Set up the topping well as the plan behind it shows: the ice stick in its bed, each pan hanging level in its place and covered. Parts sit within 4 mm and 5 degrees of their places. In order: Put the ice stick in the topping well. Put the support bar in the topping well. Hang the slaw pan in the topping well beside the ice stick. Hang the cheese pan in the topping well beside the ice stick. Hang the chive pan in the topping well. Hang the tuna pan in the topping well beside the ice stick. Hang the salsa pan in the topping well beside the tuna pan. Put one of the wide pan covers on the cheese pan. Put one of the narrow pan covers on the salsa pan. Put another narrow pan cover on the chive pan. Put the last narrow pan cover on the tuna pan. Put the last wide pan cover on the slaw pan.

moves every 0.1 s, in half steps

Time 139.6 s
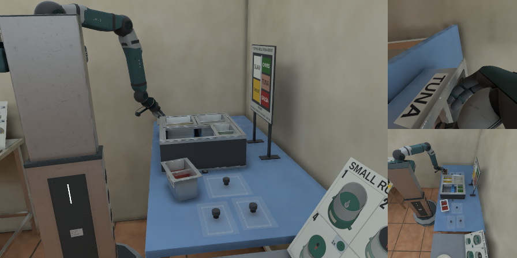C518 R456617658562578499494506600030t515524624i524569626m507569625e417485615

R500518500
hold
hold
Rt500504500i501495500m500495500
hold
Ri501495500m500495500
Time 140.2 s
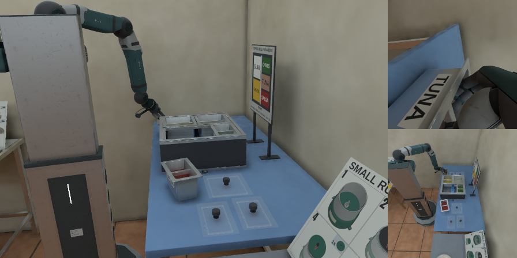C518 R456618658563578500494505600024t515527624i524566626m507566625e417487615

Rt500503500i500494500m500495500
Rt500503500i500495500m500495500
Rt500503500i500494500m500495500
Rt500504500i500494500m500495500
Ri500494500m500495500
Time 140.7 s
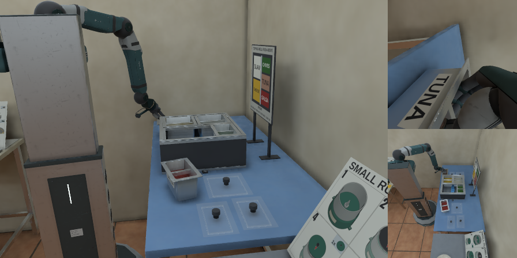C518 R456618658562578500494505600013t515531624i523558626m507559625e417487615

Rt500504500i500494500m500495500
Rt500504500i500499499m500500499
Rt500503499i500496498m499497498
Rt501513496i499492497m499493497
Rt502521492i498486495m499488495
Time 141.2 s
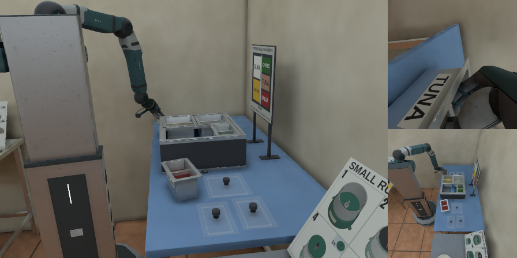C518 R456618658563578500494505600008t515534624i524556626m506557625e417487615

Rt503524490i497485494m499487493
Rt503525490m499487494
hold
Ri496487495
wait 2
R499484496
R501464496
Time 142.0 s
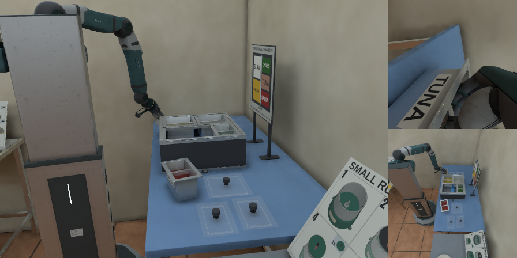C518 R456618658562578499494506600006t516534624i524555626m506555625e417486615

R503446501
R500438500
R500432500
R500424500
R502412499
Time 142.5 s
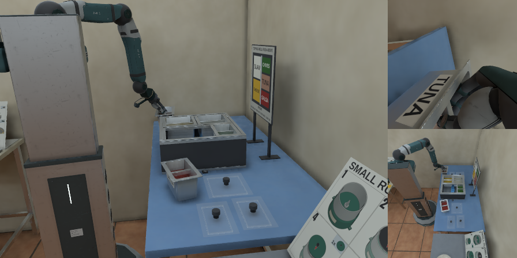C518 R456602658562578500494505600006t516534624i524555626m506555625e417470615

R504398499
R509394495500502500500
R522400489500504500500t501525490i497485494m499489495
R549424476500510500500
R574452461500516500500
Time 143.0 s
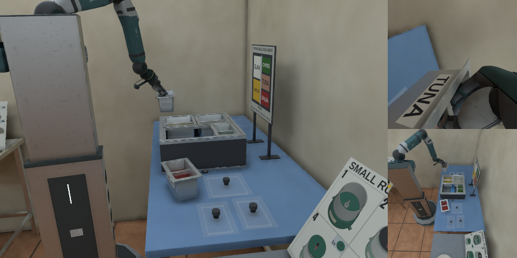C518 R460578656562578497497505600006t516534624i524554626m505555626e416448610

R583476452500518500500
R579488453500516500500
R560494459500514500500
R543496469500510500500
R522496482
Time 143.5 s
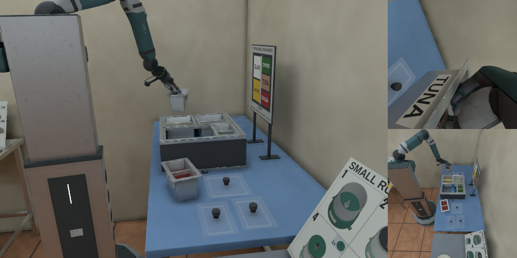C518 R478575645561578489511505599006t516534624i524554626m505555626e424447602

R508496491
hold
hold
Rt500525490m500489494 B500500499
B500500490
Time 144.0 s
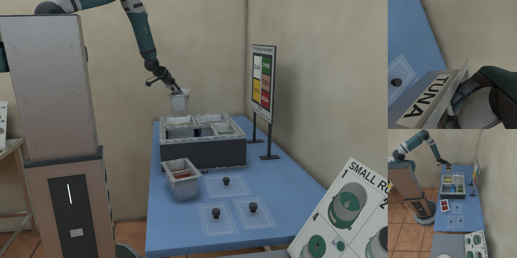C518 R479575644561578488512506599006t516534624i524554626m506555626e424447601

B500500474
R501496497500500500500 B500500455
B500500442
R501496497 B500500436
B500500439
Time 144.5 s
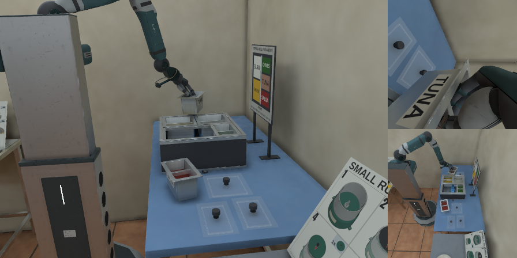C518 R498575621558578477530506595006t516534624i524554626m506555626e434447591

B500500447
B500500460
B500500478
R496496501 B498500495
B491500505
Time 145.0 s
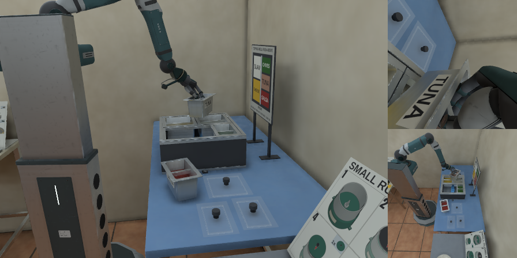C518 R506575608555578471539506592006t516534624i524554626m506555626e441447583

B483500509
B474500511
B465500515
B457499518
B450499521
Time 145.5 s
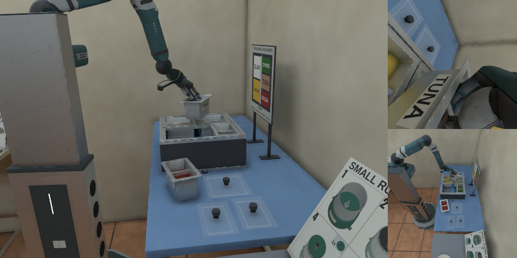C518 R501575598557578474534506594006t516534624i524554626m506555626e438447571

R498496501 B444499523
Ri496485493 B439499524
B434498527
B431498529
R497494499 B430498529
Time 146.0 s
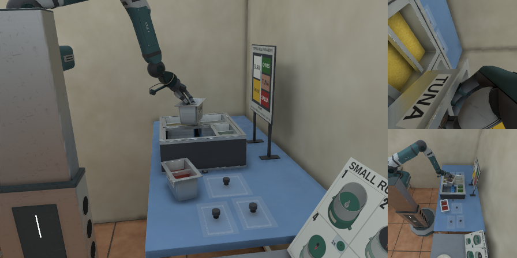C518 R494575576559578480525506597005t515534624i525554626m506555626e434447544

B429498528
B429498528
B429498528
B432498527
B436498526
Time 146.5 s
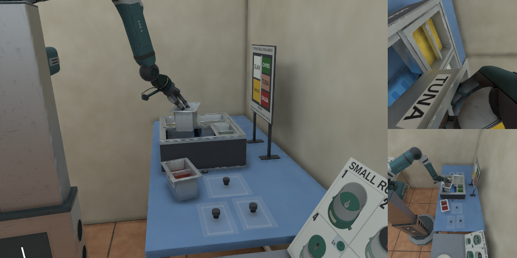C518 R489575552561578487515506599005t515534624i525554626m506555626e433447514

B441498524
B446499521
B453499517
R501496497 B460499516
B468499513
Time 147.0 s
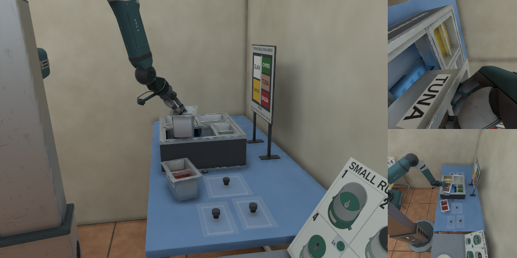C518 R487575535562578491507506600005t515534624i525554626m506555626e434447491

R499498503 B476500508
B486500505
B494500503
hold
hold
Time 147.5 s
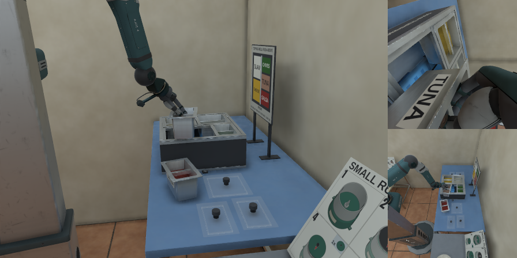C518 R487575532562578492506506600005t515534624i525554626m506555626e435447485

hold
hold
R492496515500498500500 B500500500
R484496535500494500500
R477496554500490500500
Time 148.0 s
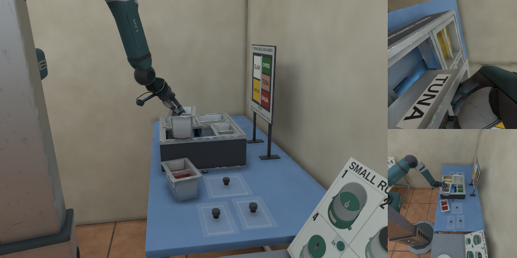C518 R485575536562578494503506600005t515534624i525554626m506555626e433448487

R472496564500488500500
R467496567500488500500
R465496566502488499500i495484493m500489495
R469494554502490499500
R477498539500492500500
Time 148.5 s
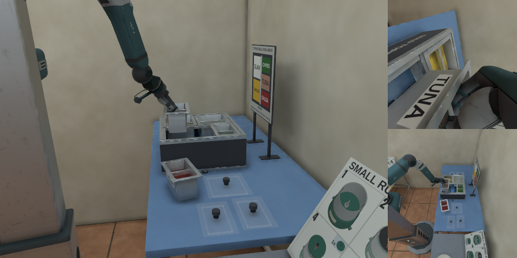C518 R478575553562578500493505600006t515534624i522555626m508555626e428450493

R487512519500496500500i498484493m499491495
R493530504
R497542499
R497550499
R500548500
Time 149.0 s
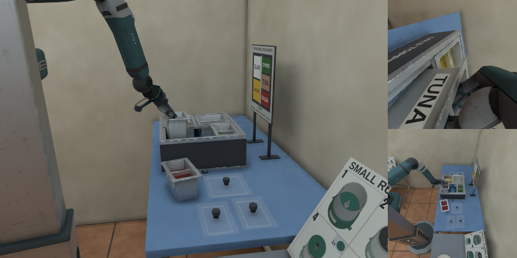C518 R477586554562578501492505600005t514535624i525554626m508557626e428459496

R499548498
R499546498
R497544497
R497540499
R499532498
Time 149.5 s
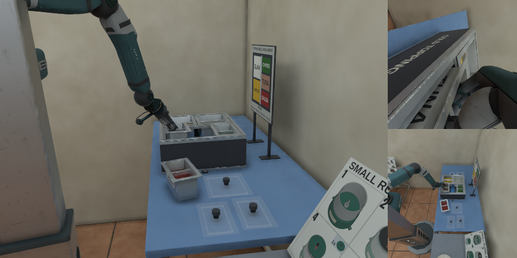C518 R477599554562578501492505600005t514535624i525554626m508557626e429471497

R499516498t503524490i495484493m497489495
R497502499
R497496499
Ri497484493m499488494
hold
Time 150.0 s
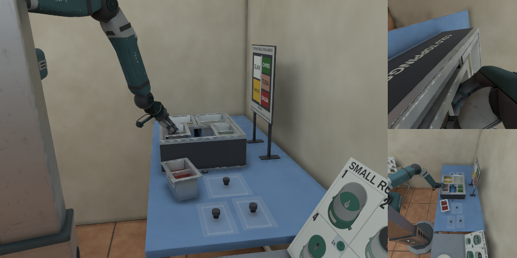C518 R477600554562578501492505600005t515534624i525554626m506556626e429474497

hold
Rt502525489i494484492
R499496496
R499496496i492483492
hold
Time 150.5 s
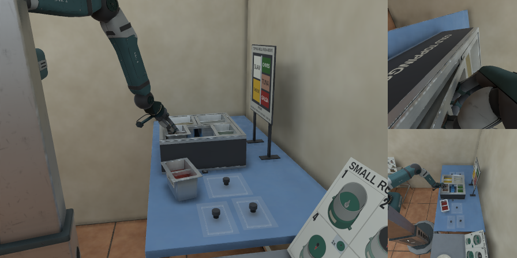C518 R477600554562578501492505600006t516534624i525554626m507556625e429474497

hold
Rt503525490i498484493m499489495
R499496498
R501496497503504501500
R502496499504506505500i495483493
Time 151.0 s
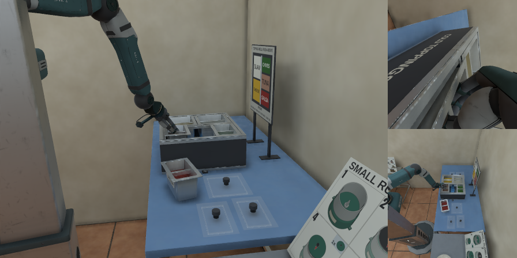C518 R477600554561579501494504600005t516534624i526553626m507556626e429474497

R500498500504506505500i493483492
R500504500503504503500
R499510498
R497508499
R497504499
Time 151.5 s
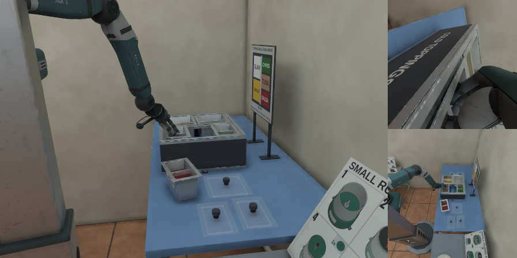C518 R477602554560580501496502600005t516534624i527552625m507556626e429476497

hold
hold
hold
R510498499497500499500
R525500500499500496500
R543500503498500494500
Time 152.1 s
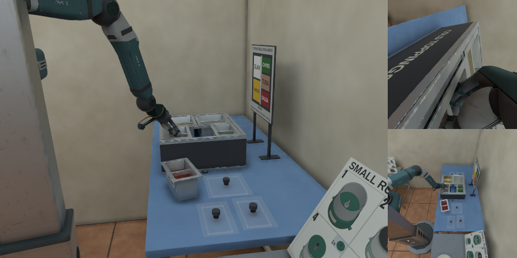C518 R480603554561579500496503600005t517534624i528552625m507555626e430478496

R552498504498500492500
R558496504496500493500
R558496504494500494500
R560496504492500494500t502527489i492483491m499490495
R560498504492500496500
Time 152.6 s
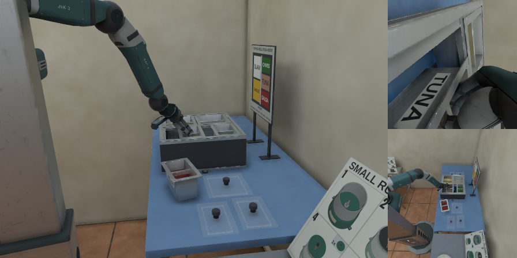C518 R495603556565576497496507600005t517534624i526553626m507555626e434484493

R556500503492500496500
R547498504493500498500t504525489i498484493
R529496499496500499500i500485494
hold
Rt503525490i497484493
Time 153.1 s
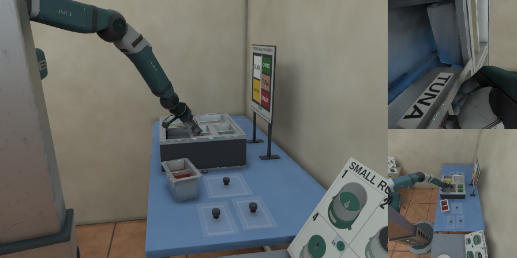C518 R504603557566575493496512599006t516535624i523555626m507556626e436490491

hold
hold
R500494500
R498492501
hold
R499494498
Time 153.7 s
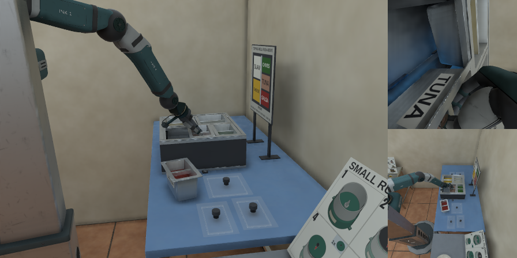C518 R504603557566575494496512599006t515535624i521555626m507556626e435489491

hold
hold
R499488498
R499482498
R499482498499498498500
R499490498497496497500
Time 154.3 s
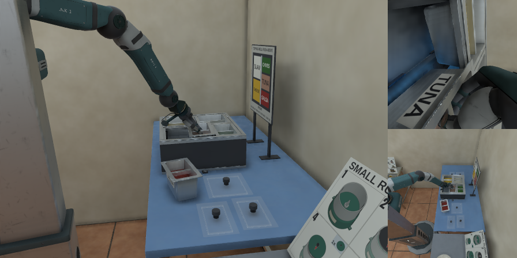C518 R503601557566575494496512599006t516535624i521555626m507556626e436487491

R499496498t502525490i499484494
R501504497497498499500
R499510498
R499510498
R497506499
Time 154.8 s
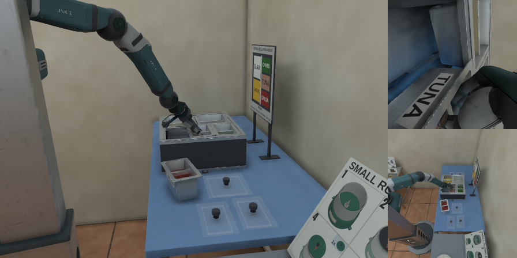C518 R503603557567574494494514599006t517534624i524555626m507556626e435489491

hold
hold
hold
R504494494
R504488494
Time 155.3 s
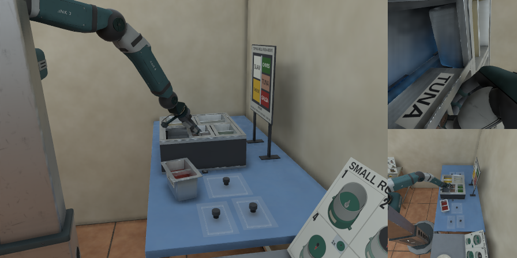C518 R503603557566575494494513599006t517534624i524554626m507556626e435489491

R505486496t500526489i497485493
R504490499
R502500499
R502508499
hold
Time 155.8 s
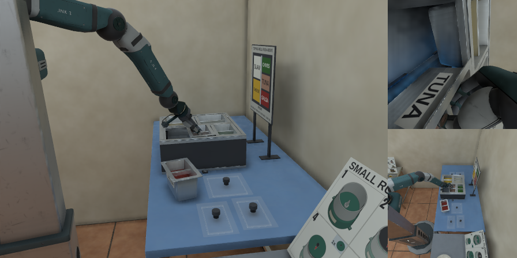C518 R503603557567574494494513599006t517534624i525554626m507555626e435489491

hold
R501492497
R501486497499500498500
R503486497500502500500
R506492498
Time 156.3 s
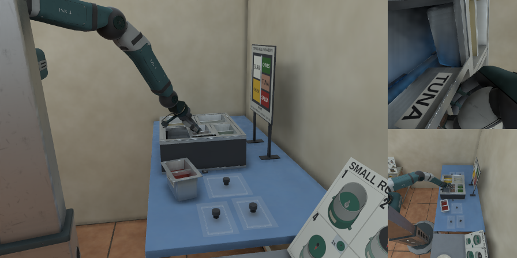C518 R503602557566575494495513599005t516534624i525554626m507556626e435488491

R504502499500502500500
R502508499
R499504498
R499500498
hold
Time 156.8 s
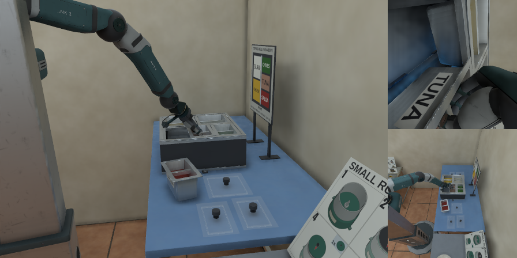C518 R504603557566575494495512599006t516534624i525553626m507555625e435490491

hold
R499492498
R499484498500500500500
R502484499503502501500
R504490499503504501500
R501504497i495485493
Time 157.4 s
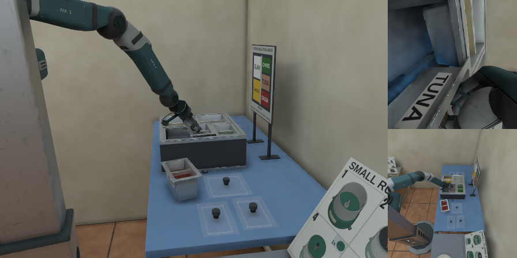C518 R504601557565576494497511599005t516534624i525553626m507556626e436488491

R499508498
R497506499
hold
hold
R500498500501502502500
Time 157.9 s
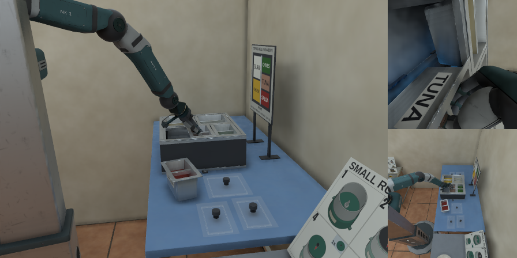C518 R503603557565576494497511599005t516534624i526553625m507556626e435490491

R500494500
R499492498503502501500
R499494498503504501500
R499496498
R497498499501502502500
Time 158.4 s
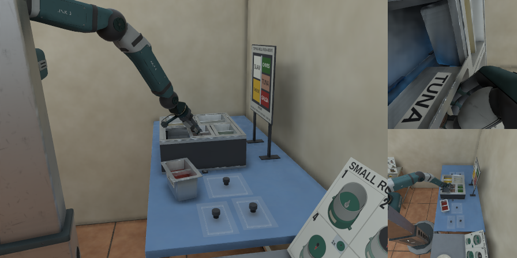C518 R503603557564577494499509600005t516534624i526553625m507556626e435489491

hold
hold
hold
R502498499
R504498499
R504496499
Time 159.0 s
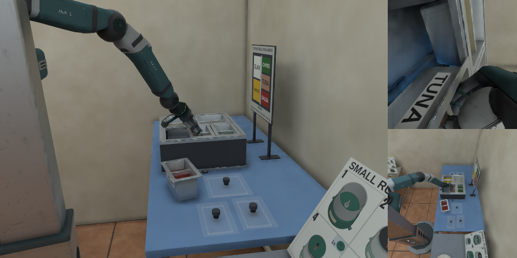C518 R504603557563577493500509600005t516534624i526553625m507556626e435490491

hold
hold
hold
R500500500t500514495i497492497m499495498
Rt500501500i500499500m500499500
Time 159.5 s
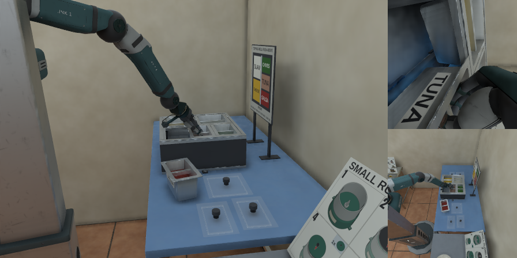C518 R504603557563577493500509600006t516533624i526553625m507556626e436490491

Rt500498500i500502500m500502500
Rt500496500i500505500m500504500
Rt499491499i501514500m500512499
Rt499491500i499516500
Rt499496500i499515499m499507500
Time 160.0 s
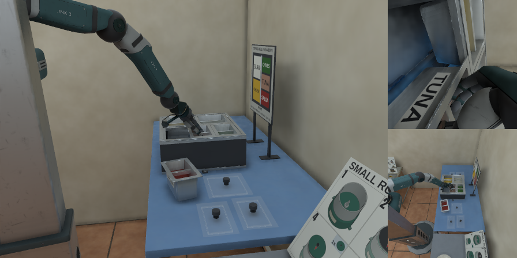C518 R504603557563577493500509600027t516524624i526566625m507567625e436490491

Rt499501500i498510499
R500490500i497506499
R499466498t500502500i497501500
R499444498t500499500i499498501m500502500
R500430500i501496501
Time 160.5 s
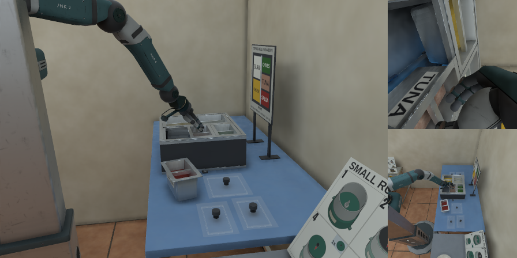C518 R504595557563577493500509600030t515526624i523572625m506568626e436483491

R501416497501502502500
R501402491503504501500
R505412471506512506500i500499500
R511440444508522512500
R514470426512528517500
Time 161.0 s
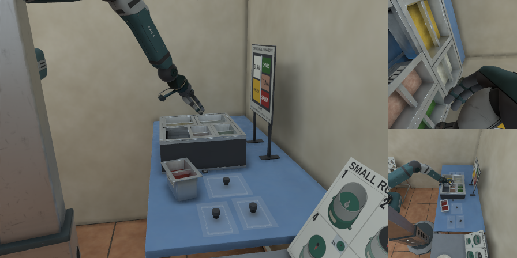C518 R505575549558581491511503599030t515525624i524569625m506570626e437460488

R513488422514532517500
R511498423516532516500
R509500424516532516500
R507498424516532516500
R505498423516532516500
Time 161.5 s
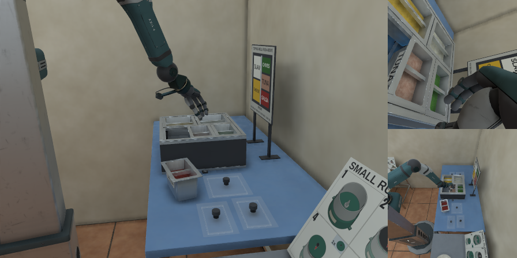C518 R505574529542590489540493591030t515525624i524569625m506570626e441452481

R501498426515532514500
R499500427515532514500
R500500429515532514500
R498500429515532514500
R496500430517532513500
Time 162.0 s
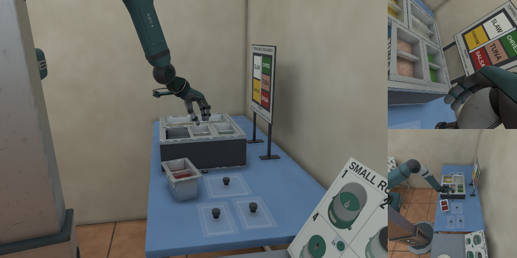C518 R504574511527596493566487574030t515525624i524569625m506570626e445446473

R492500431517532513500
R491500434516532512500
R491498434516532512500
R489500434516532512500
R488500437518532511500
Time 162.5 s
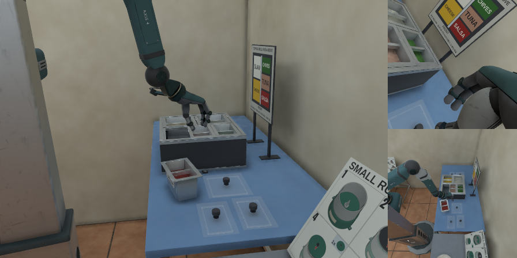C518 R501574494515599504586485549030t515525624i524569625m506570626e447442465

R486500437518532511500
R486500437518532511500
R485500442518530509500
R484502444516528510500
R485502452515526508500
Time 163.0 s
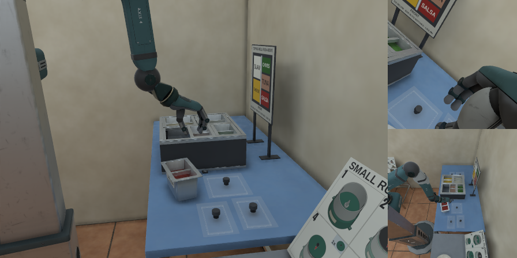C518 R496574480509598516597487520030t515525624i524569625m506570626e450440457

R488500464512520505500
R493500477507512502500
hold
hold
hold
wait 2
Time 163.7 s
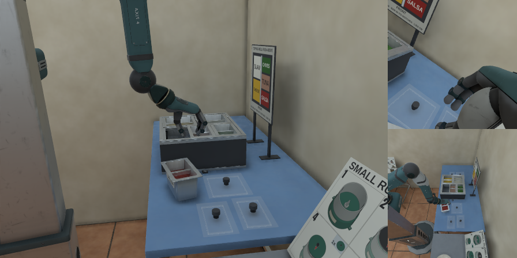C518 R495574476510597520598488512030t515525624i524569625m506570626e451440454

B505500496
B513500489
B522500480
R499500503 B531499472
R500500500 B540499464
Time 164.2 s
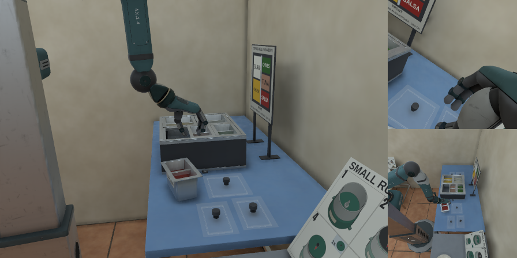C518 R495574478511597520599488507030t515525624i524569625m506570626e450440459

B548498458
B554498452
B560497447
B565497443
R502500499 B568496441
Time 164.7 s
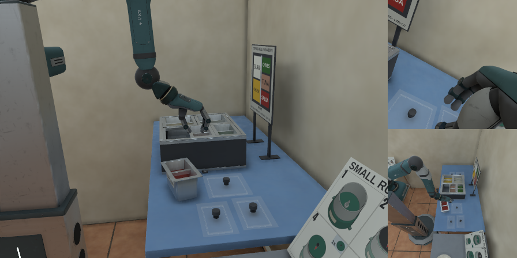C518 R499574485514597517599488489030t515525624i524569625m506570626e451440474

B570496438
B571496438
R500500500501500502500 B571496439
B568496441
B565496443
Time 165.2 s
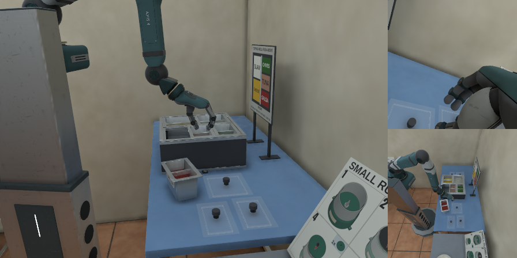C518 R506574494517598514594489467030t515525624i524569625m506570626e457440494

B561497447
R501500497 B556497453
B549498458
B542498464
B534499471
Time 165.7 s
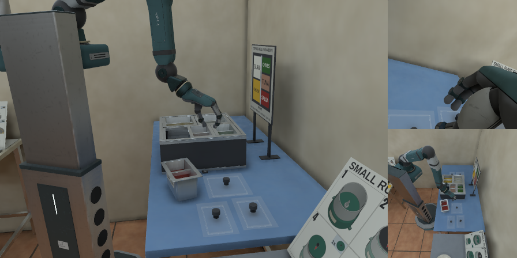C518 R512574499519598510586489451030t515525624i524569625m506570626e464440508

R499500498 B525499479
B515499487
B506499494
R499500498
hold
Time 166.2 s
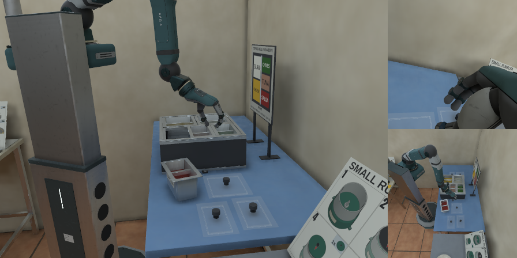C518 R514574500519598510584489447030t515525624i524569625m506570626e466440511

hold
hold
hold
hold
R490500495504506499500 B500500500
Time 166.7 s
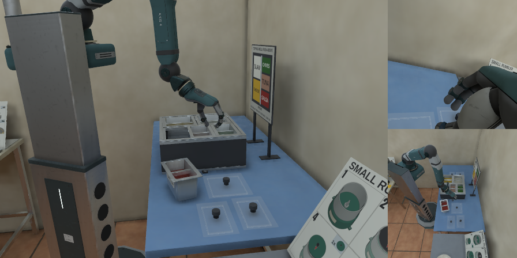C518 R514575500519598510584489447030t515525624i524569625m506570626e466440511

R478500490508512498500
R463500484511520496500
R453500479515526495500
R449500479517528493500
R447502479517530493500
